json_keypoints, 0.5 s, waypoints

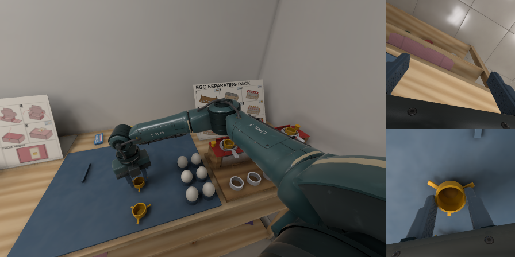R 487 -30 41, -1 0 -100, 2 -100 0, 40. L 314 474 208, 0 0 -100, 0 100 0, 110. Base. Head -31 35. Camera 105 -45 511, 70 -41 -58, -51 -86 0
{"right": {"points": [487.2, -30.5, 160.8, 486.0, -0.3, 40.8, 487.3, -60.5, 40.7]}, "left": {"points": [314.0, 474.4, 327.5, 314.0, 539.4, 207.5, 314.0, 409.4, 207.5]}, "base": [0.0, 0.0, 0.000], "head": [-0.533, 0.619]}

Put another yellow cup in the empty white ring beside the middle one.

{"right": {"points": [480.1, -62.0, 224.1, 479.2, -33.8, 104.2, 480.0, -89.9, 104.1]}, "base": [0.0, 0.1, 0.000]}
